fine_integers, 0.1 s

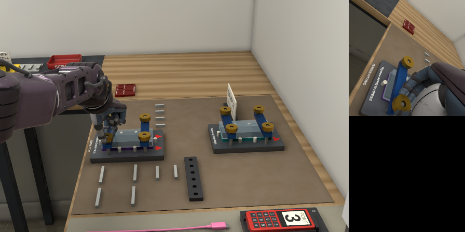R 373 -191 65, -1 -1 -100, 63 78 -1, 19, tips 12 24 104, 20 55 105, 4 55 105, -8 33 50, -18 33 45. Base. Camera 190 -968 537, 36 80 -48, 91 -42 -2
37320,-19091,6543,-10469,-29560,158,1857,1188,2369,10386,1982,5520,10488,449,5451,10477,-837,3316,4978,-1778,3282,4467,0,0,0

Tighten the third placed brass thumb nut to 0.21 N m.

37251,-18986,6521,-16254,-26786,124,357,1654,5233,9096,1763,4008,9920,446,3973,9812,-841,3421,4832,-1763,3359,4365,15,4,-3
